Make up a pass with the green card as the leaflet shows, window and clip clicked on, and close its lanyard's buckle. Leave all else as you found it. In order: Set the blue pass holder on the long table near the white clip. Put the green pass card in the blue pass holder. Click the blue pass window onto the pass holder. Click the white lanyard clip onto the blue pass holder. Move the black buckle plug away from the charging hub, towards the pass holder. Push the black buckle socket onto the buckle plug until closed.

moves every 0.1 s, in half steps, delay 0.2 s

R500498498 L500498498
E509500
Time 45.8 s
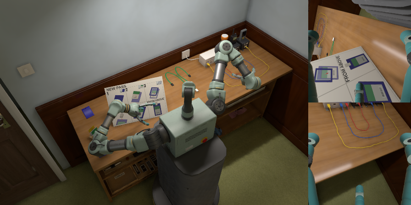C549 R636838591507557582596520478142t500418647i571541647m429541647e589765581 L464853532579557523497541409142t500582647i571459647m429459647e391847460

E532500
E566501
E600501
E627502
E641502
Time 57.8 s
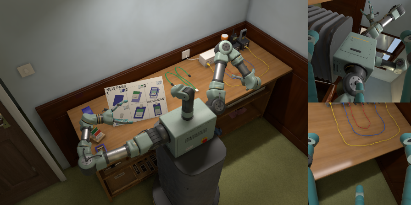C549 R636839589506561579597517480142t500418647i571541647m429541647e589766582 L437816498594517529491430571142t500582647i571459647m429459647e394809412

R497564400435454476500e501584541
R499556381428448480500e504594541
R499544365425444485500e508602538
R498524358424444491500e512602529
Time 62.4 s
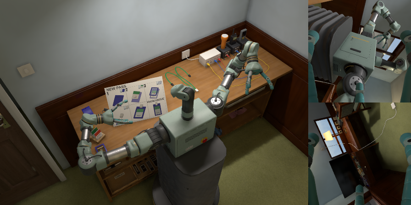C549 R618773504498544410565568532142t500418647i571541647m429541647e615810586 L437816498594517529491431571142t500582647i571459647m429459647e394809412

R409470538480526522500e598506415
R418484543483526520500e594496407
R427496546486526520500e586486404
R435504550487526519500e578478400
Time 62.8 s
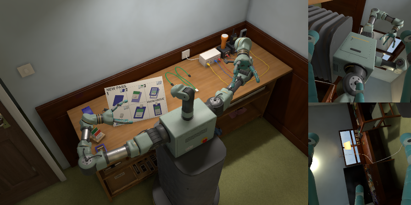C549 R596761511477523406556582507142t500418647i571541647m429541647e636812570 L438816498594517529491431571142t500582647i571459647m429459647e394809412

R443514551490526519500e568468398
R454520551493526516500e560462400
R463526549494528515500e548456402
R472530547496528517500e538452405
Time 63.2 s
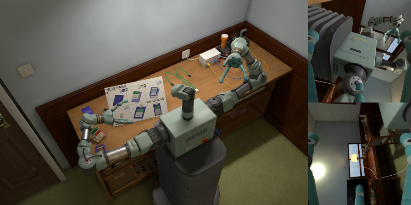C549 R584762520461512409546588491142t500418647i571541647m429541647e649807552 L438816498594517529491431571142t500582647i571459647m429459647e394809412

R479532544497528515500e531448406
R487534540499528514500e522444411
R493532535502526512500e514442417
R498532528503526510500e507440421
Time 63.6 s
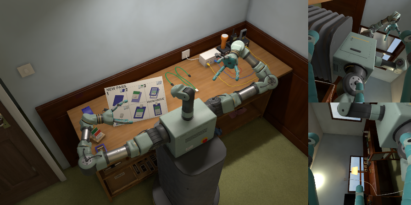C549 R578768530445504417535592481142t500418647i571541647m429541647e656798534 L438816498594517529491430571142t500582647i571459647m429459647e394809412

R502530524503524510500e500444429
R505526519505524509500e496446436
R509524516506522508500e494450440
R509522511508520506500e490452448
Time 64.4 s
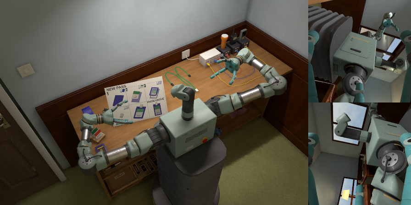C549 R578778538423500436519596478142t500418647i571541647m429541647e654780512 L438816498594517529491430571142t500582647i571459647m429459647e394809412

R507506502504508502500e491480484
R506502500
hold
R503500497500502500500
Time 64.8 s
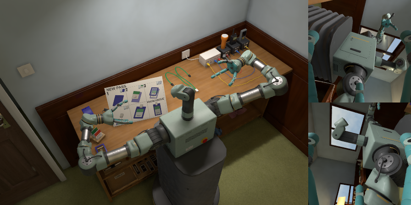C549 R579779539419501441516596479142t500418647i571541647m429541647e653777509 L438816498594517529491430571142t500582647i571459647m429459647e394809412

hold
hold
hold
hold
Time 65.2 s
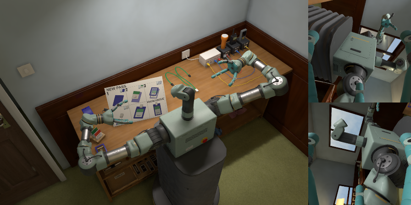C549 R580780539418501442516597479142t500418647i571541647m429541647e653776508 L438816498594517529491431571142t500582647i571459647m429459647e394809412

hold
R499502498497498497500
R494514500495492488500
R488532502491484476500e501506544
R485552504486478462500e503516566
R482572507482474450500e503528584
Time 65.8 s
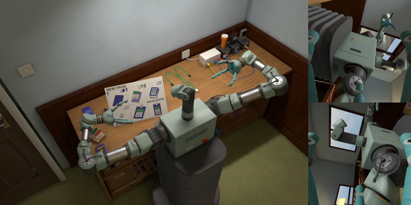C549 R579781539419502441518596478142t500418647i571541647m429541647e653776509 L438816498594517529491430571142t500582647i571459647m429459647e394809412

R482588510482472439500e500536597
R482600513486472434500e495544606
R483606517492476431500e492556609
R484610521497482432500e488568607
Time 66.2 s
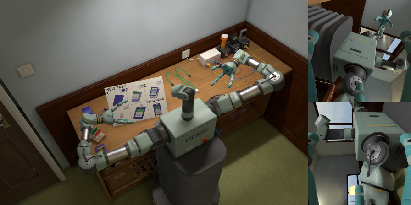C549 R576793540432516428548584474142t500418647i571541647m429541647e653780523 L438816498594517529491430571142t500582647i571459647m429459647e394809412

R478610527510486444500e486578601
R465608527536484475500e483572585
R454600529556480505500e481562568
R451582526562478524500e484552550
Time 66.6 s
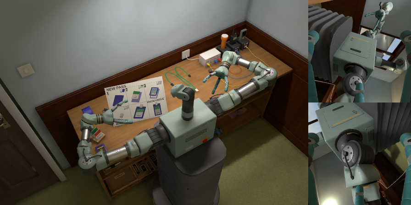C549 R573814544454538420580556481142t500418647i571541647m429541647e651791542 L438816498594517529491431571142t500582647i571459647m429459647e394809412

R455560525553482526500e488550539
R464540520541486523500e491536526
R476524512526492515500e493522516
Re498512507
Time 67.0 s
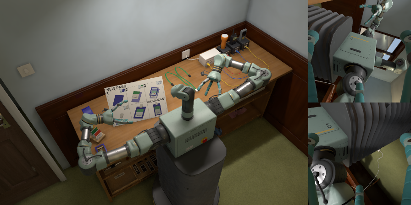C549 R564831550459562433575564514142t500418647i571541647m429541647e648804554 L438816498594517529491430571142t500582647i571459647m429459647e394808412

hold
hold
hold
hold
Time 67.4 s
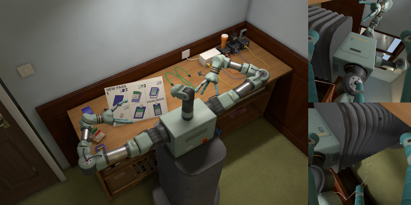C549 R562834551458565437572567521142t500418647i571541647m429541647e647805555 L438816498594517529491430571142t500582647i571459647m429459647e394808412

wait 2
B500502500
B500506501
B500513502
B499521504
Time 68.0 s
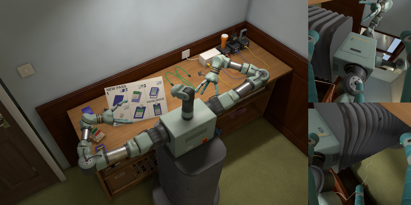C549 R561834551458565437572567520142t500418647i571541647m429541647e647805554 L437816498594518529491431571142t500582647i571459647m429459647e393808412

B499529505
B499536507
B499543507
B498549508
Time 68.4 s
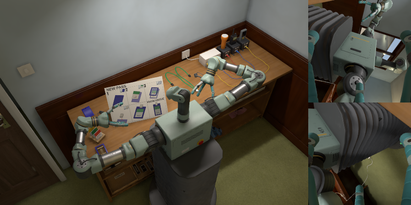C549 R553834547458565436571567521142t500418647i571541647m429541647e640805552 L429816492594518530490431571142t500582647i571459647m429459647e388808407

B498554509
B497558511
B497563511
B497567512
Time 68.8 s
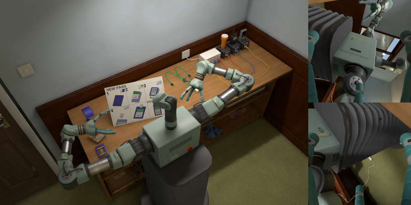C549 R530834535460565435571567523142t500418647i571541647m429541647e615805541 L408816477593518533488431571142t500582647i571459647m429459647e368808389

B498570512
B498572513
B497574513
B497575513
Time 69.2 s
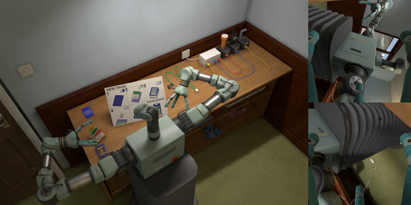C549 R504834519463565434570567526142t500418647i571541647m429541647e589805529 L384816457592517536486431570142t500582647i571459647m429459647e347808368

B497574513
B497573513
B497572513
B498570512
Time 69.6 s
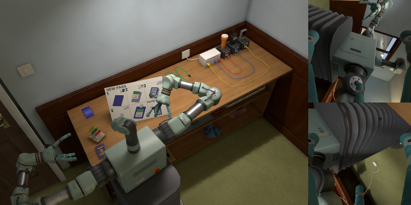C549 R479834504465565432569566528142t500418647i571541647m429541647e567804518 L361816438590517539483430570142t500582647i571459647m429459647e330808350

B498566511
B498562511
R506500501 B497558510
B498553509
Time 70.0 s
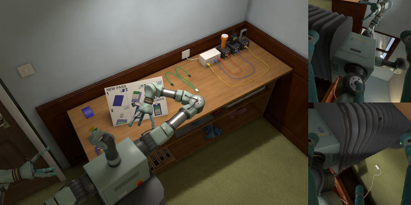C549 R451833485468565431568566531142t500418647i571541647m429541647e536805501 L336816414589517542480430569142t500582647i571459647m429459647e306808323

B498547508
B499541507
B499535506
B499528505
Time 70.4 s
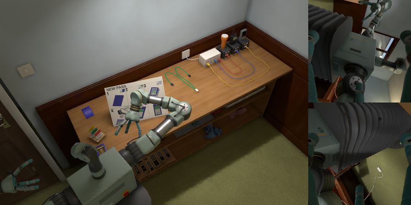C549 R435834473469565431567566532142t500418647i571541647m429541647e521805492 L322816400588517544479430569142t500582647i571459647m429459647e295808310

B499520504
B500512502
hold
hold
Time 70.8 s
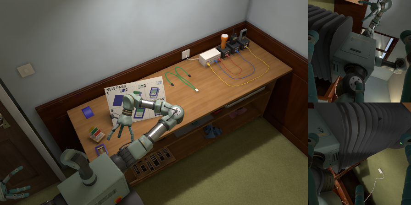C549 R426833466470565430567566533142t500418647i571541647m429541647e510805485 L313816391587517546478430568142t500582647i571459647m429459647e287809299

hold
hold
hold
hold
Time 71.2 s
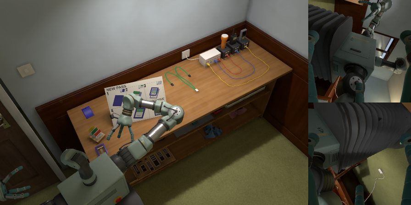C549 R426834467470565430567567533142t500418647i571541647m429541647e510805485 L314816392587517545478431569142t500582647i571459647m429459647e287809299

hold
hold
hold
R492502507500504500500t500508500i493496500m507496500 Lt500492500i493504500m507504500
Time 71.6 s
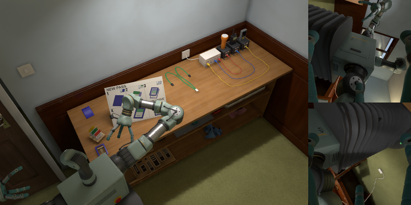C549 R426834467470565430567566533142t500418647i571541647m429541647e510805485 L313816392587517545478431569142t500582647i571459647m429459647e287808299

R479506516501508497500t500512500i490494500m510494500 Lt500488500i490506500m511506500
R454516533501516493500t500511500i490494500m510494500 Lt500489500i490506500m510506500
R436522546500522491500t500509499i491495499m509495499 Lt500491500i491505500m509505500
R415526560500530488500t500506500i491495500m509495500 Lt500494500i490505500m510506500
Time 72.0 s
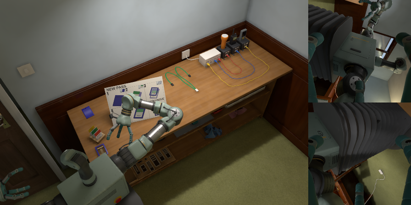C549 R423835469468566432569565530126t500429647i561535647m439535647e505819491 L314816392587517545478430568126t500571647i562465647m439465647e287809299

R402530570501534486500t500505500i490495500m510495500 Lt500495500i490506500m510506500
R391532576501538486500t500505500i490494500m510494500 Lt500495500i491506500m509505500
R388534578501538486500t500507500i490494500m510494500 Lt500493500i491506500m510506500
R390536581502540487500t500508500i496498500m504498500 Lt500492500i490506500m510506500
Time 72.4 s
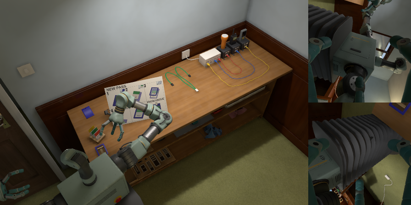C549 R405841482461568438579559515104t500436647i550529647m450529647e487836502 L314816392587517545478431569104t500564647i551471647m450471647e287808299

R394538585504542486500t500508500i496498500m504498500 Lt500492500i490505500m510506500
R406538593509546488500t500508500i497498500m503498500 Lt500492500i496502500m504502500
R417538600514552492500t500498500i498499500m502499500 Lt500492500i496502500m504502500
R429540610520556495500t500508500i484491498m516491498 Lt500492500
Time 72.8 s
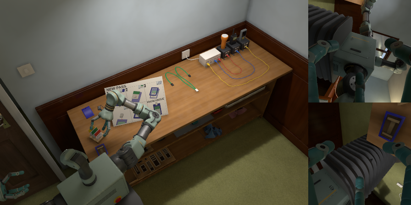C549 R385848497453573450586551495088t500446647i544526647m456526647e471840508 L313816392587517545478431569082t500554647i540477647m460477647e287808299

R437540616524560498500t500502500i499499500m501499500e464518505 Lt500500499
R442540620528560496500t500504500e463522503 Lt500490498i484509496m515509496
R445542621529562498500t500501500 Lt500496500i499501500m501500500
R443544622529562498500 Lt500488499i488507497m512507497
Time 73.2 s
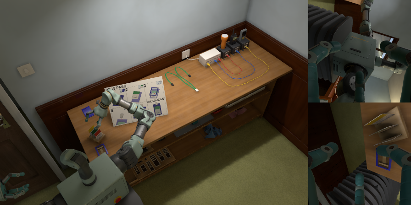C549 R373854516444579474582551475075t500450647i537522646m463522646e465841509 L313816392587517545478430568075t500549647i538478647m462478647e287808299

R443544622529562498500 Lt500500501i507496501m493496501
R443542622528562496500
R443544622528562496500
R442544620529562498500e424494509 Lt500502500
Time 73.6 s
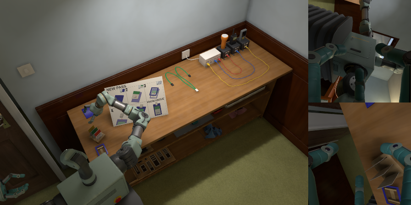C549 R362862538442581509570555454082t500451647i542524647m458524647e456845510 L313816392587517545478430569060t500540646i532482646m468482646e287808299

R442546620529560498500e424474511
R447544613526554497500e424462511
R453548600521546497500e416466506
R464552578515534498500e426482499
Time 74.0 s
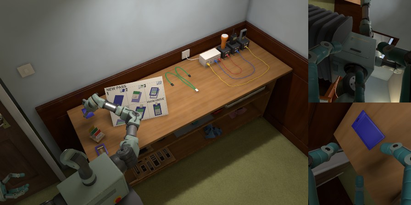C549 R350871563456578544549562439082t500451647i542524647m458524647e439842511 L313816392587517545478430568070t500543647i538478646m463478646e287808299

R477552557512520500500e442494496
R490544535507510501500e465500495
R497532520e477502497
R500516509e487500498
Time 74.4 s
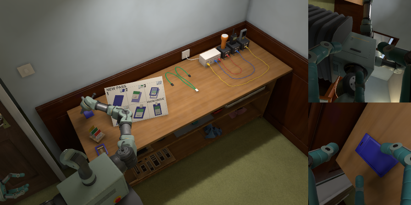C549 R344880575464575556540567437082t500451647i542524647m458524647e429839511 L313816392587517545478430568071t500543647i538478646m463478646e287807299

R502508503
hold
hold
hold
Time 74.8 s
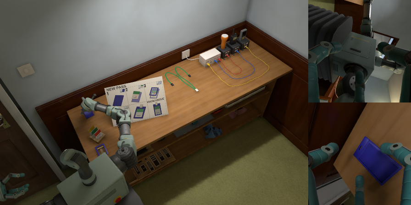C549 R343883577465574557539567437082t500451647i542524647m458524647e428839511 L313816392587517545478430569071t500543647i538478646m463478646e287808299

hold
hold
R503496498
hold
R504496500
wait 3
R500502500
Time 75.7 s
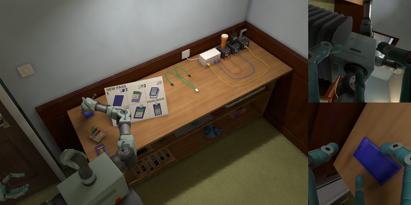C549 R344883577465574557540567437082t500451647i542524647m458524647e428839511 L313816392587517545478430568071t500543647i538478646m463478646e287808299

R497508499e487500498
R494518501e483496498
R490524503e478492498
R490528503e477496497
R494528501e479504496
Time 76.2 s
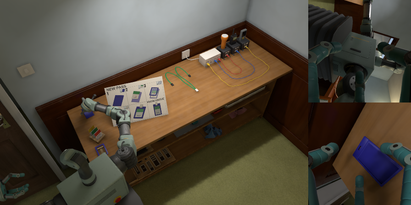C549 R343884577465574557539567437082t500451647i542524647m458524647e427839511 L313816392587517545478430568071t500543647i538478646m463478646e287808299

R498524501
R502518499
R502508499
hold
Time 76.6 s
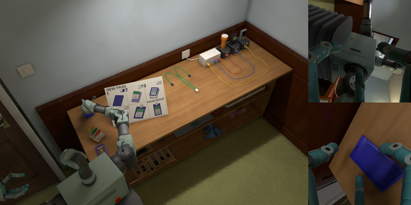C549 R341890578465574557540567437082t500451647i542524647m458524647e424840510 L313816392587517545478430568071t500543647i538478646m463478646e287808299

hold
hold
R504500500t500508500i493496500m507496500
Rt500512500i490494500m510494500
Rt500512500i489494500m511494500
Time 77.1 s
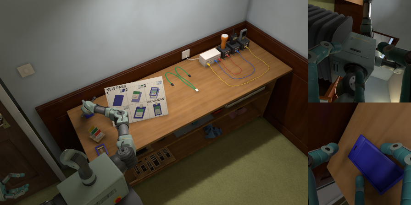C549 R341891577465574557540567437081t500451647i542524647m458524647e424840510 L313816392587517545478430568071t500543647i538478646m463478646e287808299

R502500499t500505500i497498500m504498500
Rt500504499i494497499m506497499
Rt500506498i490495497m510495497
Rt500507497i487494496m513494496
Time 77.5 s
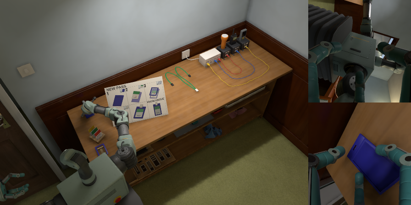C549 R341892578465574557539567437062t500463647i535519647m465519647e424840510 L313816392587517545478430568071t500543647i538478646m463478646e287808299

Rt500505498
Rm513496497
Rt500501500
hold
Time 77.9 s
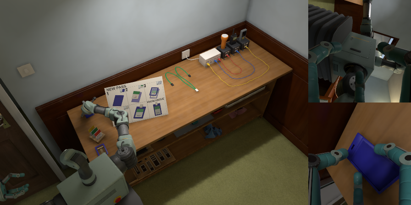C549 R341892578465574557540567437056t500470644i536516646m465516646e424840510 L313816392587517545478430568071t500543647i538478646m463478646e287808299

R504494500
R504488500
R503480498
R502468499
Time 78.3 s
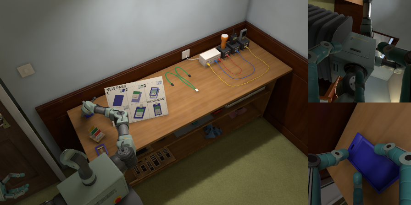C549 R341892578465574557540567437055t500470644i535516646m465515646e424840510 L313816392587517545478430568071t500543647i538478646m463478646e287808299

R502460499
R502460499
R503470498
hold
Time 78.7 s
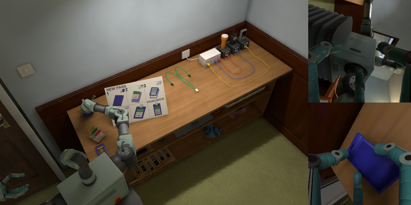C549 R341886578465574557539567437055t500470644i535516646m465515646e425838511 L313816392587517545478430568071t500543647i538478646m463478646e287808299

hold
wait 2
R502496499
hold
hold
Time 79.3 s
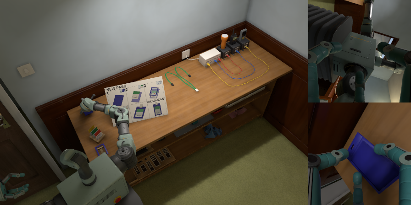C549 R341884578465574557540567437055t500470644i535516646m465515646e425836512 L313816392587517545478430568071t500543647i538478646m463478646e287808299

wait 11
E496500
E478501
E449502
E421503
E408504
E417504
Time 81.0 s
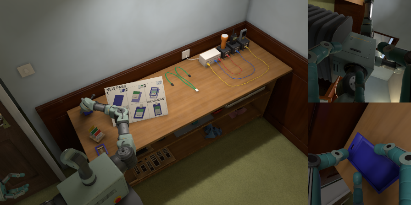C549 R341884578465574557540567437055t500470644i535516646m465515646e425836512 L313816392587517545478430568071t500543647i538478646m463478646e287808299

E445503
hold
hold
hold
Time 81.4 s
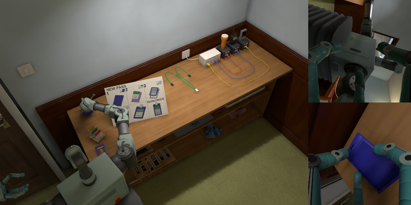C549 R341884578465574557540567437055t500470644i535516646m465515646e425836512 L313816392587517545478430568071t500543647i538478646m463478646e287808299

hold
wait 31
R505496493501494498500 L509504508502500504500t500497500i498501500m502501500
R505492486504486498500 L516512523505500506500t500489500i491505500m509505500
R505486475509474494500 L527528550511500512500t500488500i490506500m510506500
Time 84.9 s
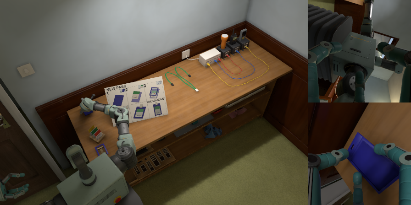C549 R341884578465574557540567437055t500470644i535516646m465515646e425836512 L313816392587517545478430568071t500543647i538478646m463478646e287809299

R508480464513462492500 L536540575515498520500t500488500i490506500m510506500
R507476454517452490500 L546550599519498525500t500488500i490506500m510506500
R511472449520446489500 L553554614521498529500t500488500i490506500m510506500
R510470446521442487500 L556558620523500530500t500489500i490506500m510506500
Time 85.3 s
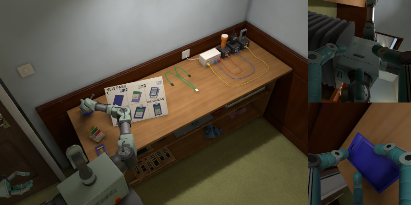C549 R341882574459573555550568447055t500470644i535516646m465515646e430835513 L317821400586521546483426565049t500532647i529484646m471483646e282829307

R511470445521440487500 L556560620523500530500t500495500i496502500m504502500
R510470444521440487500 L554562619523498530500t500497500i496502500m504502500
R512470443520440489500 L554562617523498530500t500497499i496502499m504502499
R521466441517442490500 L552562618525498531500t500489495i486508493m513508493
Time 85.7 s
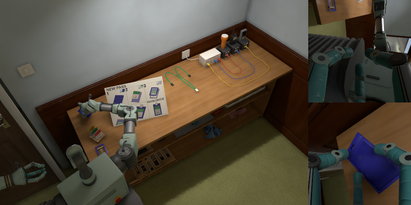C549 R343877563445570546571568481055t500470644i535516646m465515646e443832514 L327833424581530550499415552025t500519647i518490646m482489646e277848334

R536466437512444489500 L552564618525498531500t500497499i497502499m503502499
R557466430507446490500 L552564618523498530500t500492496i490506495m510506495
R576464424502448494500 L551564617523496530500t500506503i505497504m495497504
R592464418496450495500 L551564617523496530500i505497503
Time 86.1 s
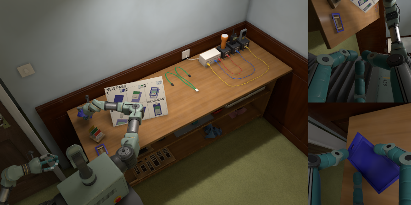C549 R345872554437569534576564510055t500470644i535516646m465515646e451828514 L335843443576536555513410541007t500511644i510494643m490494643e277853350

R602462415492452494500 L552566615523498533500
R604462416492454494500 L552566615523498533500
R606464420488460497500 L549566616522498532500
R610472432483474503500 L549568616523498530500
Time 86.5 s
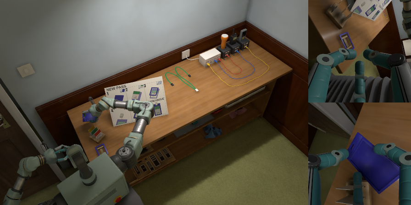C549 R360866539432572514572561534055t500470644i535515646m465515646e468823511 L344854465568540561529408528016t500517646i514492646m486492646e281859369

R615482445476492510500 L549568613523498530500
R621492461468512519500 L547568605521498526500
R622498474463528523500 L543564593516498523500
R616500483461534525500 L538558572510498514500
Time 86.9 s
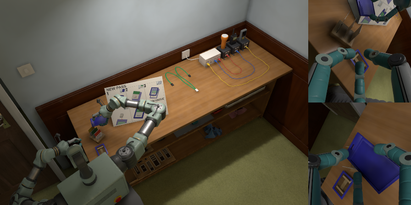C549 R383861525429570494563567539055t500470644i535515646m465515646e493820500 L354867489559543568548413513018t500517647i515491646m485491647e292865391

R602502485465532522500 L532552553506498509500
R576500489474524516500 L522540532
R549498492483518510500 L512528518
R522498496 L504512508
